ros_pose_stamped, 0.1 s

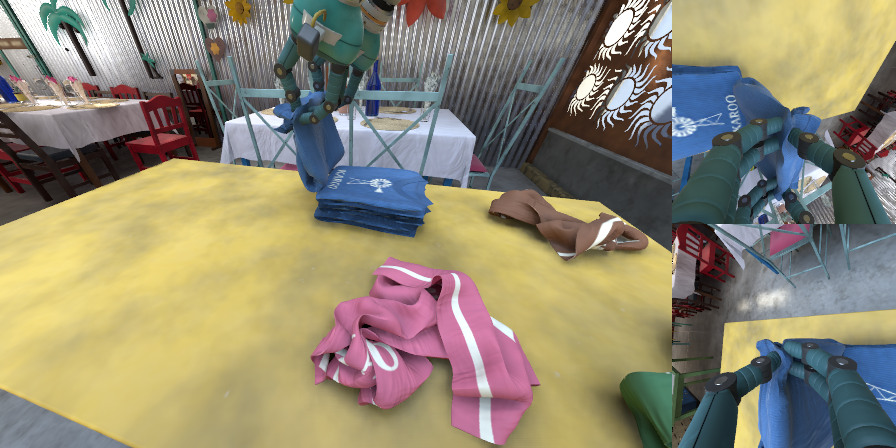R 723 23 1010, 48 47 -74, -10 -81 -57, 1, tips 0 -10 144, 12 8 146, -12 10 144. L 596 52 1003, 40 37 -84, 16 87 46, 2, tips 0 11 144, 12 -7 146, -12 -9 145. Base. Head 0 35. Camera 196 0 1058, 82 0 -57, 0 -100 0
right_pose: {position: {x: 0.7230, y: 0.0231, z: 1.0096}, orientation: {x: -0.925, y: 0.120, z: -0.224, w: 0.282}}
right_gripper: {position: 0.0013}
right_thumb: {thumb_x: 0.0000, thumb_y: -0.0096, thumb_z: 0.1439}
right_index: {index_x: 0.0115, index_y: 0.0079, index_z: 0.1457}
right_middle: {middle_x: -0.0115, middle_y: 0.0097, middle_z: 0.1443}
left_pose: {position: {x: 0.5957, y: 0.0518, z: 1.0029}, orientation: {x: 0.126, y: 0.950, z: 0.219, w: 0.182}}
left_gripper: {position: 0.0023}
left_thumb: {thumb_x: 0.0000, thumb_y: 0.0112, thumb_z: 0.1436}
left_index: {index_x: 0.0115, index_y: -0.0072, index_z: 0.1459}
left_middle: {middle_x: -0.0115, middle_y: -0.0094, middle_z: 0.1446}
base: {forward: 0.0000, left: 0.0000, turn_left: 0.000}
head: {pan: 0.000, tilt: 0.609}

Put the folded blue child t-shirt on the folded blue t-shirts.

right_pose: {position: {x: 0.7199, y: 0.0083, z: 1.0046}, orientation: {x: -0.924, y: 0.119, z: -0.218, w: 0.290}}
right_gripper: {position: 0.0000}
right_thumb: {thumb_x: 0.0000, thumb_y: 0.0114, thumb_z: 0.1317}
right_index: {index_x: 0.0115, index_y: -0.0103, index_z: 0.1367}
right_middle: {middle_x: -0.0115, middle_y: -0.0042, middle_z: 0.1382}
left_pose: {position: {x: 0.5917, y: 0.0377, z: 0.9979}, orientation: {x: 0.125, y: 0.951, z: 0.215, w: 0.183}}
left_gripper: {position: 0.0000}
left_thumb: {thumb_x: 0.0000, thumb_y: -0.0097, thumb_z: 0.1325}
left_index: {index_x: 0.0115, index_y: 0.0101, index_z: 0.1371}
left_middle: {middle_x: -0.0115, middle_y: 0.0039, middle_z: 0.1386}
